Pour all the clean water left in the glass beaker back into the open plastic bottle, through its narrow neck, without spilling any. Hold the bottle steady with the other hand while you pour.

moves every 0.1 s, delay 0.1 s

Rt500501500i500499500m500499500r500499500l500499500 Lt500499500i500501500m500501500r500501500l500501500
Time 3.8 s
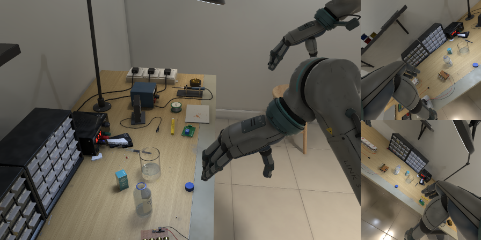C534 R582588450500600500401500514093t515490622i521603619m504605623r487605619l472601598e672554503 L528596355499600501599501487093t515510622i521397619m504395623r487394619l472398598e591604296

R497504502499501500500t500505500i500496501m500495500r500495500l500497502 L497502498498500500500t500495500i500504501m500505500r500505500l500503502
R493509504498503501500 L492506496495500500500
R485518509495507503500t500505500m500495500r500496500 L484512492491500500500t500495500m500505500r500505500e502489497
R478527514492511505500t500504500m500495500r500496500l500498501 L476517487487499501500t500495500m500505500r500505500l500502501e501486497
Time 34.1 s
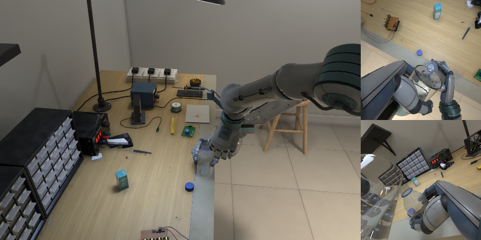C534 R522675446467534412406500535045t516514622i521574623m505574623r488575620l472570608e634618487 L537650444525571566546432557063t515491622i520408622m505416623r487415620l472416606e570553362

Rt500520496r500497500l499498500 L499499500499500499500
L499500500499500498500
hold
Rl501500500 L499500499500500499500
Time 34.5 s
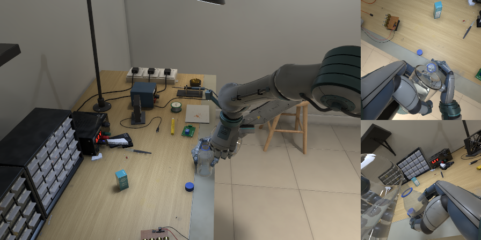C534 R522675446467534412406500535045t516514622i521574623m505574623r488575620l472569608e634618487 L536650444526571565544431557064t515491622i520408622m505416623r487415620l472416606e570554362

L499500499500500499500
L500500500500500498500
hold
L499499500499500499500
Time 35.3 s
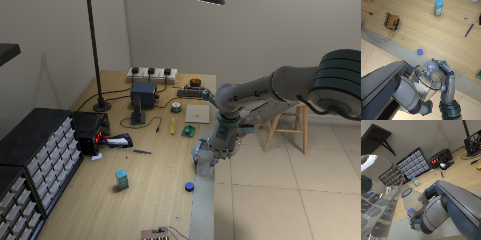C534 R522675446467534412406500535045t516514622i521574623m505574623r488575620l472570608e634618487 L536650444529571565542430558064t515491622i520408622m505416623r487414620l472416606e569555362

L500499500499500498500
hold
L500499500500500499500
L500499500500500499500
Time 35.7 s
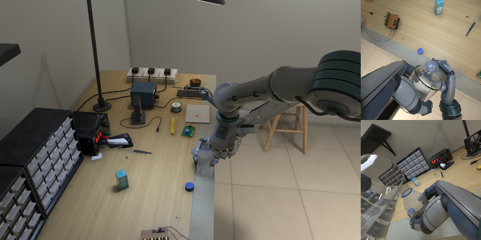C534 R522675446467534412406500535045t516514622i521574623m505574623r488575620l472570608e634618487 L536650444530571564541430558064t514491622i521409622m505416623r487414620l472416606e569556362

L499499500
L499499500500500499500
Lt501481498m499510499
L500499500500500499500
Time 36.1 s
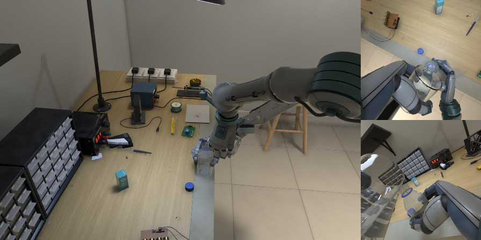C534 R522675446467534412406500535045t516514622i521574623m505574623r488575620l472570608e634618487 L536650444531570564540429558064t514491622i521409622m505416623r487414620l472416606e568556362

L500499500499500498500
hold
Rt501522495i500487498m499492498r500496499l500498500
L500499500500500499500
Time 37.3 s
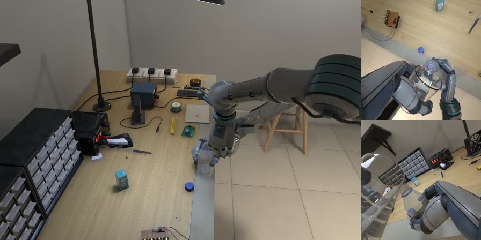C534 R522675446467534412406500535044t516514622i521573623m504574623r488575619l472569608e634618487 L536649444534570563537428559064t515491622i521409622m504416623r487415620l472416606e568557363

hold
L500499500t502480497
L500499500499500499500
hold
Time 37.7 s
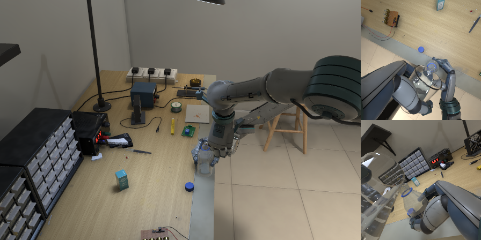C534 R522675446467534412406500535044t516514622i521573623m504574623r488574619l472569608e634618487 L536649445535569563535428559064t515491622i521409622m504416623r487415620l472416606e568558363

L500500500500500499500
L500499500500500499500
hold
L499500500500500499500
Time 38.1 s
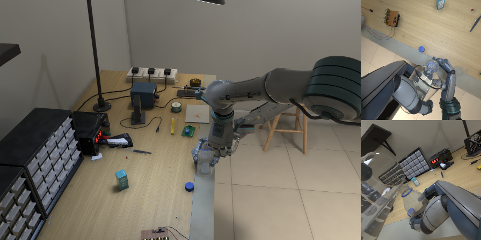C534 R522675446467534412406500535044t516514622i521573623m504574623r488574619l472569608e634618487 L536649445537569563534428560063t516491622i521408622m504416623r487415620l472416606e567558363

L500500500499500498500t499480497m501509498
L500499500
L500499500500500499500
L499499500500500499500
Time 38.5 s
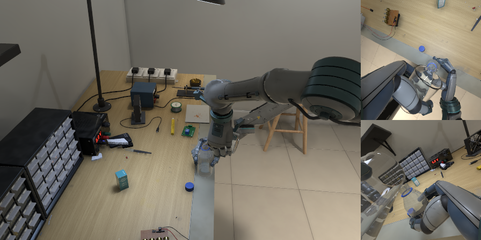C534 R522675446467534412406500535044t516514622i521573623m504574623r488574619l472569608e634618487 L535649445538569562533427560063t515491622i521408622m505416623r487415620l472416606e567559364

hold
L500499501500500499500
hold
L500499500500500499500
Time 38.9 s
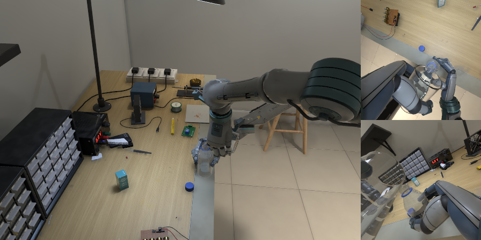C534 R522675446467534412406500535044t516514622i521573623m504574623r488574619l472569608e634618487 L535648445539568562532427560063t515491622i521408622m505416623r487415620l472416606e567559364

L499499500499500499500
L499499500499500499500
L500499500500500499500
L500500500500500499500
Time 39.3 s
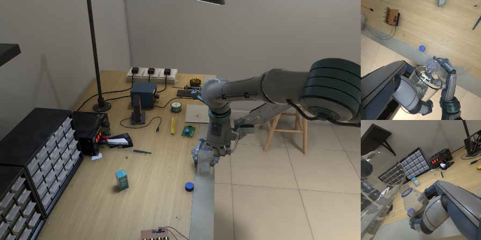C534 R522675446467534412406500535044t516514622i521573623m504574623r488574619l472569608e634618487 L535648445540568562531427561063t515491622i521408622m505416623r487415620l472416606e567560364

L500500500500500499500
L500499500500500499500
L500499500500500499500
L500499500499500499500
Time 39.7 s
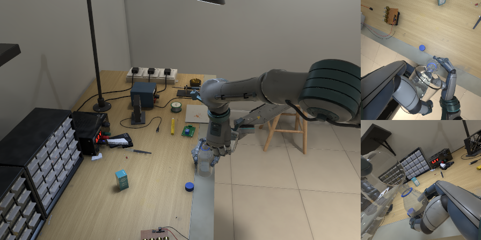C534 R522675446467534412406500535044t516514622i521573623m504574623r488574619l472569608e634618487 L535648445541568562530427561063t515491622i521408622m505416623r487415620l472416606e567560364

L500499500499500498500
hold
hold
hold
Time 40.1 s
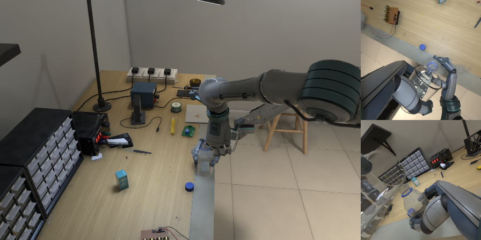C534 R522675446467534412406500535044t516514622i521573623m504574623r488574619l472569608e634618487 L535648445542567561528426562063t515491622i521408622m505416623r487415620l472416606e566561365

hold
L499499500500500499500
hold
L499500500500500499500
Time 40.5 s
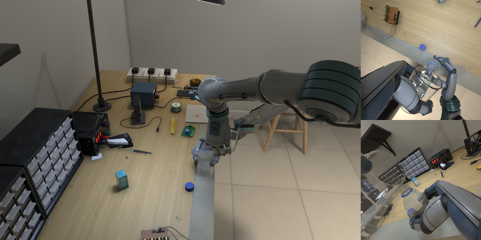C534 R522675446467534412406500535044t516514622i521573623m504574623r488574619l472569608e634618487 L535648445543567561528426562063t515491622i521408622m505416623r487415620l472416606e566561365

L500499500500500499500
L500499501499500499500
L499499500499500499500
hold
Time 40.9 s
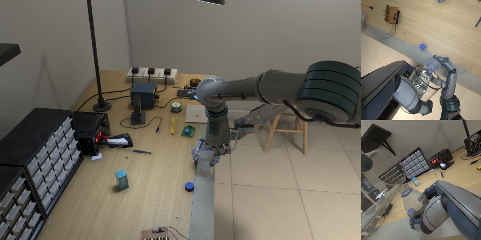C534 R522675446467534412406500535044t516514622i521573623m504574623r488574619l472569608e634618487 L535647445544567560526426562063t515491622i521408622m505416623r487415620l472416606e566562366

L500500500500500499500
hold
L500499500500500499500
L499499500500500498500
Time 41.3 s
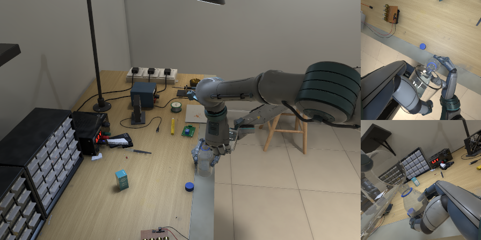C534 R522675446467534412406500535044t516514622i521573623m504574623r488574619l472569608e634618487 L535647445544566560526426562063t515491622i521408622m505416623r487415620l472416606e566562366

hold
L500500500499500499500
L500499500
L500499500500500499500
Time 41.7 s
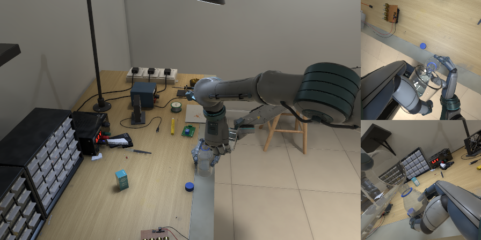C534 R522675446467534412406500535044t516514622i521573623m504574623r488574619l472569608e634618487 L535647445546566560524426563063t515491622i521408622m505416623r487415620l472416606e566563367

L499499500
L499499500500500499500
hold
L500499501499500499500
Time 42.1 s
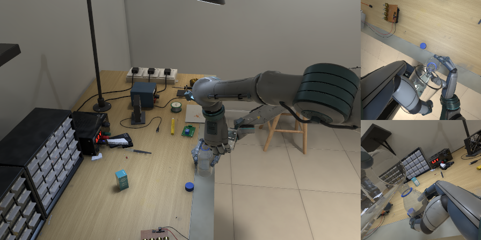C534 R522675446467534412406500535044t516514622i521573623m504574623r488574619l472569608e634618487 L534647445547565560523426563063t515491622i521408622m505416623r487415620l472416606e566563367

L500499501499500498500
hold
L500500500500500499500
L500500500500500499500
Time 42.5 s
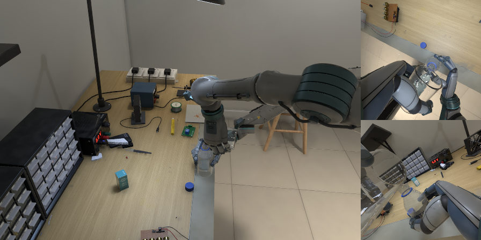C534 R522675446467534412406500535044t516514622i521573623m504574623r488574619l472569608e634618487 L534647445548565559522426563063t515491622i521408622m505416623r487415620l472416606e565564368

L500499500500500499500
L499499500500500499500
L499499500500500499500
L500499500499500499500
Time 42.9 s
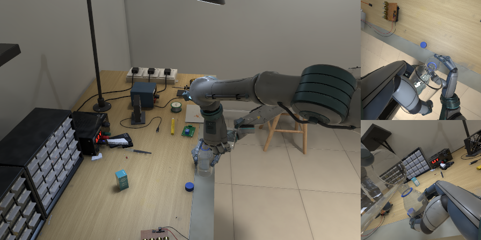C534 R522675446467534412406500535044t516514622i521573623m504574623r488574619l472569608e634618487 L534647445549564559521425563063t515491622i521408622m505416623r487415620l472416606e565564368

L500499500499500499500
L499500500500500499500
L499500500500500499500
L499499500500500499500
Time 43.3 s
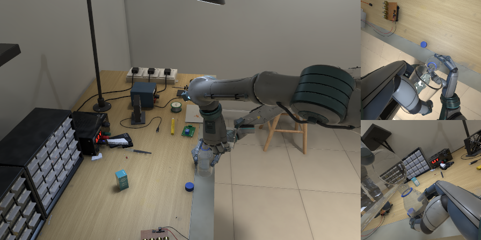C534 R522675446467534412406500535044t516514622i521573623m504574623r488574619l472569608e634618487 L534646445550563559519425564063t515491622i521408622m505416623r487415620l472416606e565565369

L500499500500500498500
hold
L500500500499500499500
L499499500
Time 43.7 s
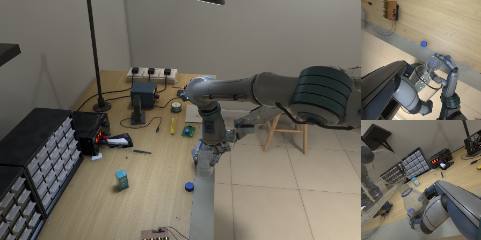C534 R522675446467534412406500535044t516514622i521573623m504574623r488574619l472569608e634618487 L534646445551563559518425564063t515491622i521408622m505416623r487415620l472416606e565565369

L499499500500500499500
hold
L499499500500500499500
L499499500499500499500
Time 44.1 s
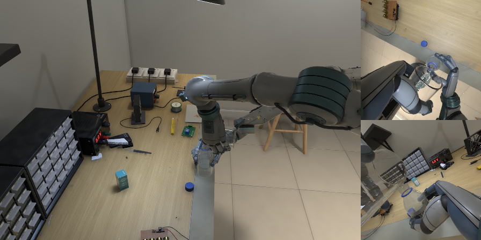C534 R522675446467534412406500535044t516514622i521573623m504574623r488574619l472569608e634618487 L534646445552562559517425564063t515491622i521408622m505416623r487415620l472416606e565566370

L500500500499500498500
L500500500
L500499500500500499500
L500499500500500499500
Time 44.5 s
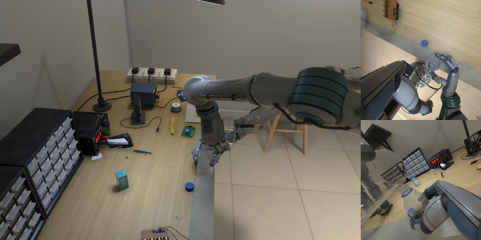C534 R522675446467534412406500535044t516514622i521573623m504574623r488574619l472569608e634618487 L533646445553562558515426565063t515491622i521408622m505416623r487415620l472416606e565567371

L500500500500500499500
L499500500500500499500
L499499500500500499500
L499499501499500499500
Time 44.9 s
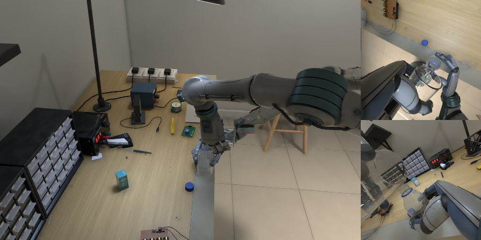C534 R522675446467534412406500535044t516514622i521573623m504574623r488574619l472569608e634618487 L533646445554561558514425565063t515491622i521408622m505416623r487415620l472416606e565568372

L500499501499500498500
L500499500
L499499500500500499500
L499499499500500498500
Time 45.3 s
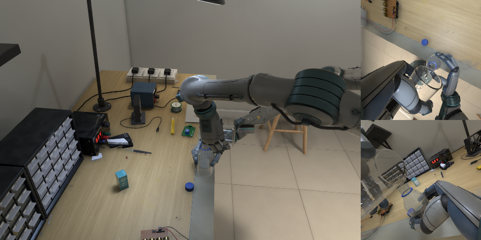C534 R522675446467534412406500535044t516514622i521573623m504574623r488574619l472569608e634618487 L533645446556560558512426566063t515491622i521408622m505416623r487415620l472416606e565568373

hold
L500500500499500499500
L500499501499500498500
L499499501
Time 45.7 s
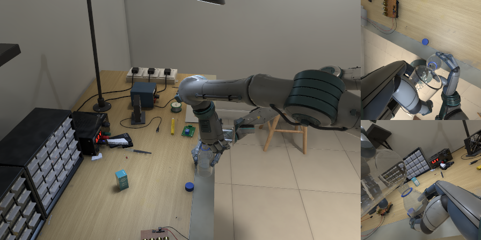C534 R522675446467534412406500535044t516514622i521573623m504574623r488574619l472569608e634618487 L533645445557559557511426566063t515491622i521408622m505416623r487415620l472416606e564569373

L499499500500500498500t499481498i499504501m500509499r501503500
hold
L499500500500500498500
L499499501499500498500
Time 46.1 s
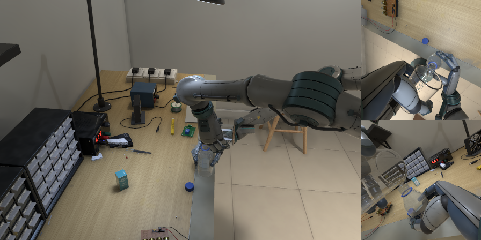C534 R522675446467534412406500535044t516514622i521573623m504574623r488574619l472569608e634618487 L533645445559558557509426566064t515491622i521408622m505416623r488415620l472416606e564570375

hold
hold
hold
L500500500500500499500
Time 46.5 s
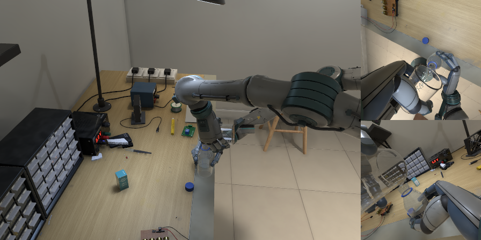C534 R522675446467534412406500535044t516514622i521573623m504574623r488574619l472569608e634618487 L533645446559557556508426567064t515491622i521408622m505416623r488415620l472416606e564571376

L499499500500500498500
L499499500500500498500
L499499500499500498500
L499499500499500498500
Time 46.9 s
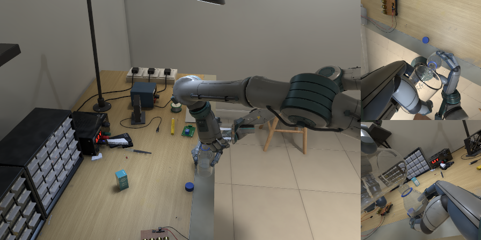C534 R522675446467534412406500535044t516514622i521573623m504574623r488574619l472569608e634618487 L532644446561556556506426567064t515491622i521408622m505416623r488415620l472416606e564572377

L500500501499500498500
L499499500500500497500
L499499500500500497500
L499499500499500498500
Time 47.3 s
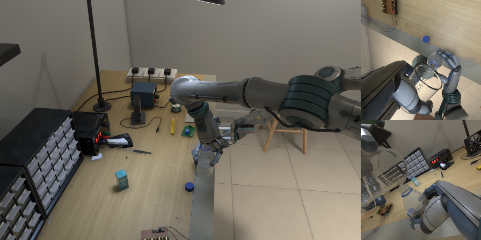C534 R522675446467534412406500535044t516514622i521573623m504574623r488574619l472569608e634618487 L532644446563554556503427568064t515491622i521408622m505416623r488415620l472416606e564574379

L499499501499500498500
L499499501500500497500
L499500500499500497500
hold
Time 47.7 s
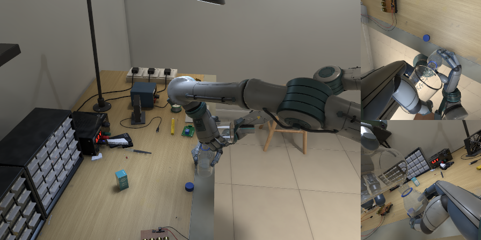C534 R522675446467534412406500535044t516514622i521573623m504574623r488574619l472569608e634618487 L532644446565552555500427569064t515491622i521408622m505416623r488415620l472416606e564577381

L500499500500500499500
L500499500
hold
hold
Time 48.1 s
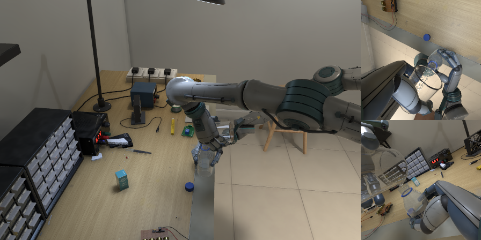C534 R522675446467534412406500535044t516514622i521573623m504573623r488574619l472569608e634618487 L531643446566551555499428569064t515491622i521408622m505416623r488415620l472416606e565578382

hold
hold
hold
hold
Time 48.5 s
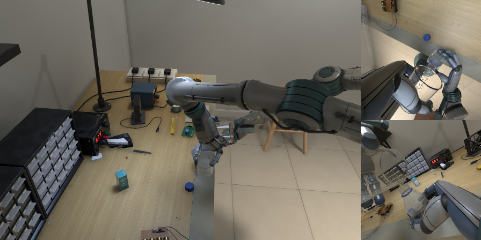C534 R522675446467534412406500535044t516514622i521573623m504573623r488574619l472569608e634618487 L531643446566551555499428569064t515491622i521408622m505416623r488415620l472416606e565578382

hold
Li501504501r499503500
hold
hold
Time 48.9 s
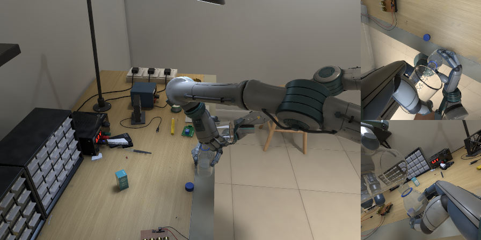C534 R522675446467534412406500535044t516514622i521573623m504573623r488574619l472569608e634618487 L531643446566551555499428569064t515491622i521408622m505416623r487415620l472416606e565578382

hold
hold
hold
hold
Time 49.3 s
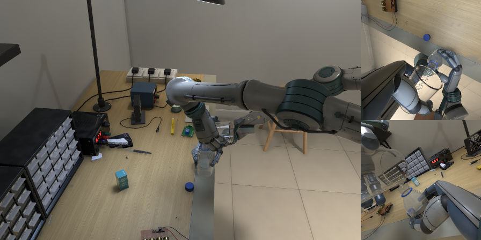C534 R522675446467534412406500535044t516514622i521573623m504573623r488574619l472569608e634618487 L531643446566551555499428569064t515491622i522409622m504416623r487415620l472416606e565578382

hold
hold
hold
L501501499500500502500
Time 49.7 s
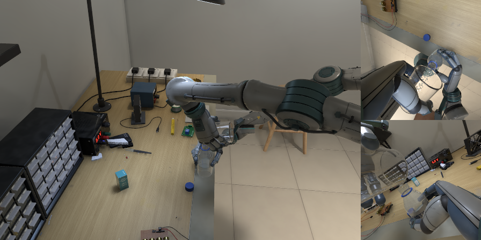C534 R522675446467534412406500535044t516514622i521573623m504573623r488574619l472569608e634618487 L531643446566551555499428569064t515491622i522409622m504416623r487415620l472416606e565578382

L502502499501500505500
L503502499502500509500e500479486
L504502498503500512500
L505502498503500514500
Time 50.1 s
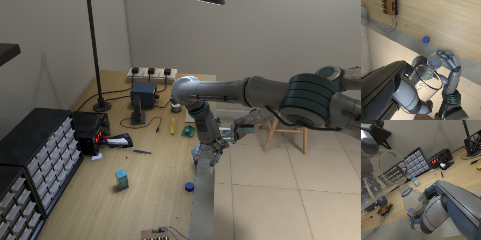C534 R522675446467534412406500535044t516514622i521573623m504573623r488574619l472569608e634618487 L532645446559558557508426567064t515491622i522409622m504416623r487415620l472416606e565571376

L505503498504500514500
L505503498504500515500
L505503498503500515500
L505503498503500516500
